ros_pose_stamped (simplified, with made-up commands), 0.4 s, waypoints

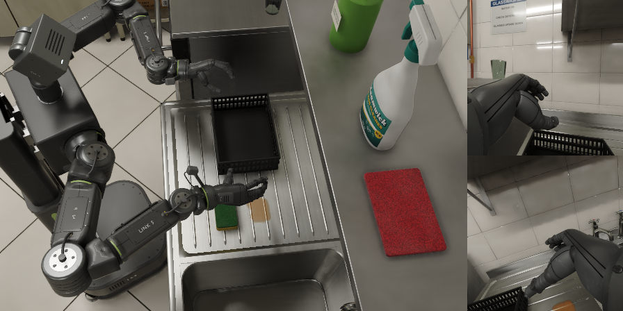R 407 -438 249, 79 44 -43, 56 -80 22, 81, tips 13 -10 103, 18 89 104, 3 90 105, -11 90 102, -24 88 86. L 509 -140 248, 46 -74 -50, -83 -14 -54, 44, tips 12 -11 104, 18 -68 105, 3 -68 106, -10 -68 102, -23 -70 91. Camera 70 -890 1348, 27 41 -87, 86 -51 2
right_pose: {position: {x: 0.4071, y: -0.4377, z: 0.2487}, orientation: {x: -0.787, y: -0.312, z: -0.527, w: 0.068}}
right_gripper: {position: 0.0806}
right_thumb: {thumb_x: 0.0125, thumb_y: -0.0104, thumb_z: 0.1033}
right_index: {index_x: 0.0177, index_y: 0.0890, index_z: 0.1043}
right_middle: {middle_x: 0.0033, middle_y: 0.0896, middle_z: 0.1053}
right_ring: {ring_x: -0.0105, ring_y: 0.0899, ring_z: 0.1022}
right_little: {little_x: -0.0236, little_y: 0.0879, little_z: 0.0857}
left_pose: {position: {x: 0.5089, y: -0.1404, z: 0.2485}, orientation: {x: 0.573, y: -0.649, z: 0.494, w: 0.085}}
left_gripper: {position: 0.0437}
left_thumb: {thumb_x: 0.0124, thumb_y: -0.0114, thumb_z: 0.1041}
left_index: {index_x: 0.0177, index_y: -0.0677, index_z: 0.1054}
left_middle: {middle_x: 0.0034, middle_y: -0.0677, middle_z: 0.1058}
left_ring: {ring_x: -0.0104, ring_y: -0.0680, ring_z: 0.1022}
left_little: {little_x: -0.0230, little_y: -0.0701, little_z: 0.0915}

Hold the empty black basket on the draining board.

right_pose: {position: {x: 0.3512, y: -0.4232, z: 0.0730}, orientation: {x: -0.734, y: -0.511, z: -0.420, w: 0.152}}
left_pose: {position: {x: 0.4523, y: -0.1795, z: 0.1222}, orientation: {x: 0.459, y: -0.808, z: 0.365, w: -0.061}}
left_gripper: {position: 0.0436}
left_thumb: {thumb_x: 0.0123, thumb_y: -0.0110, thumb_z: 0.1040}
left_index: {index_x: 0.0176, index_y: -0.0672, index_z: 0.1056}
left_middle: {middle_x: 0.0034, middle_y: -0.0677, middle_z: 0.1048}
left_ring: {ring_x: -0.0105, ring_y: -0.0678, ring_z: 0.1022}
left_little: {little_x: -0.0234, little_y: -0.0702, little_z: 0.0913}
